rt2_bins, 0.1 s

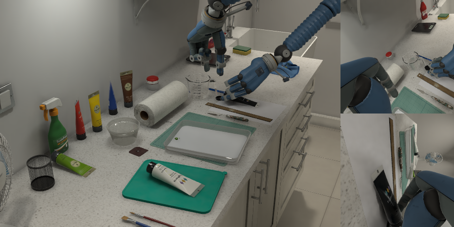R 818 -178 33, 82 5 -57, -6 100 1, 28, tips 26 38 198, 27 113 200, 10 70 120, -18 65 107. L 767 123 282, -17 0 -98, -85 51 15, 38, tips 26 -31 198, 27 -119 200, 11 -70 120, -19 -65 107. Camera 106 1664 938, 43 -78 -45, -88 -47 -2

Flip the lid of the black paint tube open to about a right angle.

0 128 128 128 128 128 128 209 128 128 128 128 128 128 128 128 128 128 128 128 128 128 128 128 128 128 193 128 128 128 128 128 128 128 128 128 128 128 128
